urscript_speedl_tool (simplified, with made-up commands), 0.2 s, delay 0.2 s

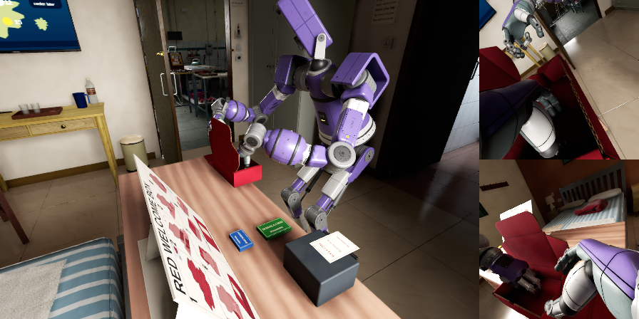R -83 377 1043, 52 57 -63, -77 0 -64, 54, tips 15 14 124, 24 81 125, 6 84 125, -10 40 66. L -10 477 880, -5 100 -3, 58 1 -81, 56, tips 15 -11 124, 24 -82 125, 6 -82 125, -10 -40 66. Base. Camera 1254, -1 43 90, 100 2 0

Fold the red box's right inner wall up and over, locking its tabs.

right: speedl(in_tool([-0.020, 0.105, -0.027, 0.00, 0.00, 0.00]), a=5)
right: rq_move(173)
right: set_thumb([0.005, 0.076, -0.015])
right: set_index([-0.005, -0.035, -0.005])
right: set_middle([0.000, -0.039, -0.010])
right: set_ring([0.001, 0.002, -0.010])
left: speedl(in_tool([0.000, 0.000, 0.000, 0.00, 0.00, 0.00]), a=5)
left: rq_move(94)
left: set_thumb([0.000, 0.000, 0.000])
left: set_index([0.005, 0.002, 0.002])
left: set_middle([0.000, 0.000, 0.000])
left: set_ring([0.000, 0.000, 0.000])
set_base([0.000, 0.000, 0.00])
